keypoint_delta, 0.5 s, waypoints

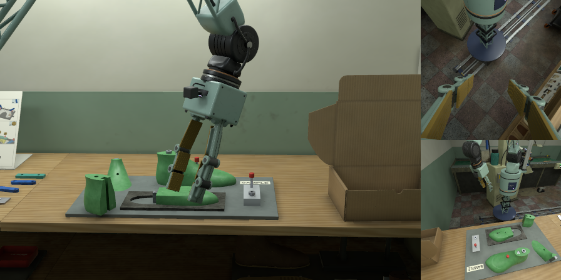R -59 443 1201, -32 92 -24, -54 3 84, 86. Base. Camera 662, 0 27 96, 100 1 0

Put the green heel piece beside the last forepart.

R418534637383475533486470566 B500500500
